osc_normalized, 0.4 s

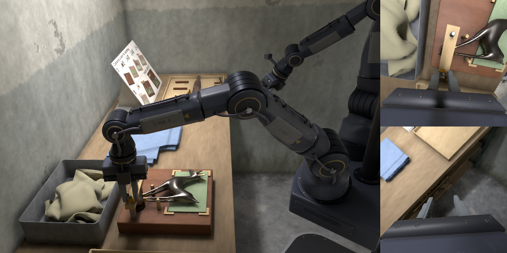R 452 -107 156, 52 10 -85, -5 -99 -14, 50. L 421 630 126, 0 1 -100, -72 -69 0, 19. Base. Camera -190 1022 731, 60 -64 -49, -75 -67 -5

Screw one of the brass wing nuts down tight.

[0.000, 0.002, 0.000, 0.000, 0.000, 0.000, 0.09, 0.009, -0.006, 0.002, -0.020, 0.000, 0.164, 1.00, 0.000, 0.000, 0.000]
